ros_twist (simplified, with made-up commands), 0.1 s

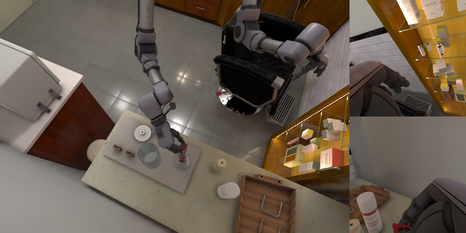R 639 -296 266, 32 58 -75, 91 -40 8, 0, tips 15 39 124, 21 54 125, 5 54 125, -12 43 56, -28 40 50. L 557 285 379, 11 -5 -99, -5 -100 5, 96, tips 15 12 123, 26 -105 124, 5 -106 125, -16 -106 122, -40 -102 103. Base. Camera 829 -397 1054, -37 13 -92, 33 94 0

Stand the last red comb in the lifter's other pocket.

right_twist: {linear: {x: 0.000, y: 0.000, z: -0.018}, angular: {x: 0.00, y: 0.00, z: 0.00}}
right_gripper: {position: 0.000}
right_thumb: {thumb_x: 0.000, thumb_y: 0.000, thumb_z: 0.000}
right_index: {index_x: 0.000, index_y: 0.000, index_z: 0.000}
right_middle: {middle_x: 0.000, middle_y: 0.000, middle_z: 0.000}
right_ring: {ring_x: 0.000, ring_y: 0.000, ring_z: 0.000}
right_little: {little_x: 0.000, little_y: 0.000, little_z: 0.000}
left_twist: {linear: {x: 0.000, y: 0.000, z: 0.000}, angular: {x: 0.00, y: 0.00, z: 0.00}}
left_gripper: {position: 0.096}
left_thumb: {thumb_x: 0.000, thumb_y: 0.000, thumb_z: 0.000}
left_index: {index_x: 0.000, index_y: 0.000, index_z: 0.000}
left_middle: {middle_x: 0.000, middle_y: 0.000, middle_z: 0.000}
left_ring: {ring_x: 0.000, ring_y: 0.000, ring_z: 0.000}
left_little: {little_x: 0.000, little_y: 0.000, little_z: 0.000}
cmd_vel: {linear: {x: 0.000, y: 0.000}, angular: {z: 0.00}}
